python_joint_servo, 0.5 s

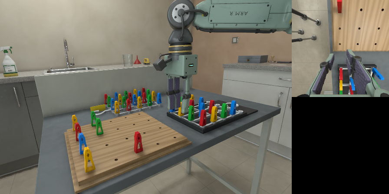R joints 56 112 -70 122 -61 94 -41, 584 74 125, 0 -1 -100, 92 39 0, 34. Torso joints 545. Camera 146 228 281, 96 -11 -27, -13 -99 -4
arm.servo_j([0.972, 1.950, -1.221, 2.131, -1.070, 1.649, -0.723])
arm.gripper.move(0.034)
torso.move(0.545)

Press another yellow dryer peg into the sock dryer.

arm.servo_j([0.625, 1.946, -1.211, 2.141, -1.062, 1.648, -0.364])
